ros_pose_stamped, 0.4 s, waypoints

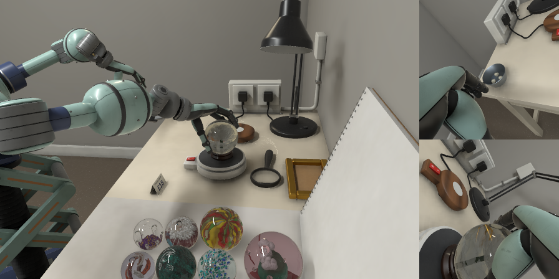R 601 -498 100, 35 -42 -84, 92 29 25, 96, tips 16 -10 124, 22 110 122, 4 102 126, -12 97 122. L 507 -45 143, 0 0 -100, -100 0 0, 96, tips 15 12 123, 21 -106 124, 4 -106 125, -13 -107 122. Camera 137 -1175 509, 48 76 -45, 83 -56 -6
right_pose: {position: {x: 0.6006, y: -0.4981, z: 0.1001}, orientation: {x: 0.594, y: 0.752, z: -0.056, w: 0.280}}
right_gripper: {position: 0.0960}
right_thumb: {thumb_x: 0.0157, thumb_y: -0.0100, thumb_z: 0.1236}
right_index: {index_x: 0.0216, index_y: 0.1102, index_z: 0.1225}
right_middle: {middle_x: 0.0037, middle_y: 0.1022, middle_z: 0.1257}
right_ring: {ring_x: -0.0124, ring_y: 0.0974, ring_z: 0.1219}
left_pose: {position: {x: 0.5074, y: -0.0447, z: 0.1434}, orientation: {x: -0.708, y: 0.707, z: 0.000, w: 0.001}}
left_gripper: {position: 0.0960}
left_thumb: {thumb_x: 0.0151, thumb_y: 0.0120, thumb_z: 0.1231}
left_index: {index_x: 0.0211, index_y: -0.1057, index_z: 0.1242}
left_middle: {middle_x: 0.0040, middle_y: -0.1062, middle_z: 0.1253}
left_ring: {ring_x: -0.0125, ring_y: -0.1069, ring_z: 0.1216}

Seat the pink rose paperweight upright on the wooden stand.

right_pose: {position: {x: 0.5993, y: -0.4971, z: 0.0986}, orientation: {x: 0.591, y: 0.756, z: -0.058, w: 0.276}}
right_thumb: {thumb_x: 0.0146, thumb_y: -0.0140, thumb_z: 0.1218}
right_index: {index_x: 0.0215, index_y: 0.1138, index_z: 0.1189}
right_middle: {middle_x: 0.0037, middle_y: 0.1083, middle_z: 0.1242}
right_ring: {ring_x: -0.0123, ring_y: 0.1050, ring_z: 0.1215}
left_pose: {position: {x: 0.5078, y: -0.0446, z: 0.1442}, orientation: {x: -0.708, y: 0.706, z: 0.000, w: 0.001}}
